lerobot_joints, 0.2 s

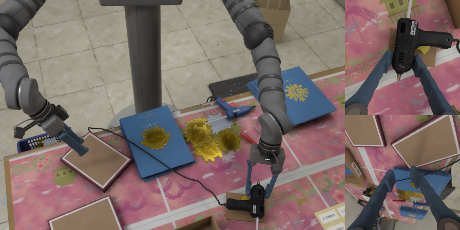R joints 70 36 -64 70 -120 98 60, 660 -190 187, 6 43 -90, -87 -42 -26, 32. L joints 61 29 -52 42 -141 73 -28, 768 365 59, 39 -9 -92, -22 -98 0, 42. Camera 1278 51 1109, -62 4 -78, 5 100 1
{"right_j1.pos": 69.8, "right_j2.pos": 35.6, "right_j3.pos": -63.6, "right_j4.pos": 69.8, "right_j5.pos": -120.1, "right_j6.pos": 97.9, "right_j7.pos": 60.2, "right_grip.pos": 26, "left_j1.pos": 60.9, "left_j2.pos": 28.8, "left_j3.pos": -51.8, "left_j4.pos": 42.2, "left_j5.pos": -141.0, "left_j6.pos": 73.5, "left_j7.pos": -27.7, "left_grip.pos": 34}

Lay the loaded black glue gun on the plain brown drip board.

{"right_j1.pos": 69.8, "right_j2.pos": 35.6, "right_j3.pos": -63.5, "right_j4.pos": 69.8, "right_j5.pos": -120.0, "right_j6.pos": 97.9, "right_j7.pos": 60.2, "right_grip.pos": 26, "left_j1.pos": 59.6, "left_j2.pos": 26.7, "left_j3.pos": -51.3, "left_j4.pos": 38.1, "left_j5.pos": -140.2, "left_j6.pos": 69.3, "left_j7.pos": -28.4, "left_grip.pos": 26}
